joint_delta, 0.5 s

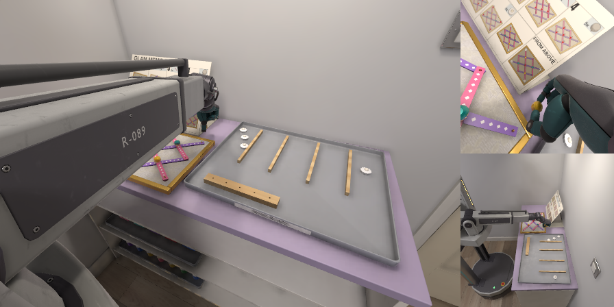R joints -21 79 131 9 -43 -15, 700 283 61, 1 0 -100, 86 51 1, 2, tips 17 31 104, 18 64 105, 7 32 73, -8 29 65, -17 31 58. Torso joints 674. Base. Camera 132 -172 458, 69 42 -58, 51 -86 -1

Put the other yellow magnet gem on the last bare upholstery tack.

R389498488432509614498t500502498i501495498m500500501r500500498l501500502 B500500500
